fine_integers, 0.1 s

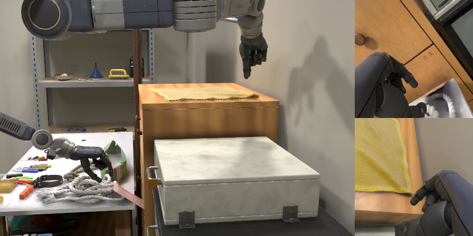R 659 -371 1142, 4 2 -100, 94 34 5, 17, tips 15 24 124, 15 69 125, 6 43 74, -10 40 66, -22 39 60. L 412 26 790, 34 -32 -88, -64 61 -47, 16, tips 15 -25 124, 15 -69 126, 6 -43 75, -9 -40 66, -21 -39 59. Camera -420 -944 1236, 77 61 -19, 62 -79 0
65851,-37125,114210,17921,25532,628,1699,1486,2426,12431,1524,6920,12519,640,4329,7397,-952,4023,6583,-2152,3859,5975,41167,2614,78966,-11292,26401,-6589,1562,1502,-2526,12410,1549,-6851,12591,628,-4326,7466,-944,-3984,6581,-2088,-3901,5945

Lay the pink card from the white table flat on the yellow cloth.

65836,-37144,114211,17920,25533,634,1708,1488,2402,12415,1476,6941,12503,633,4305,7380,-953,4023,6592,-2125,3863,5944,41185,1954,78205,-11881,25786,-6361,1460,1502,-2627,12410,1551,-6733,12539,615,-4349,7423,-948,-4032,6537,-2157,-3904,5965
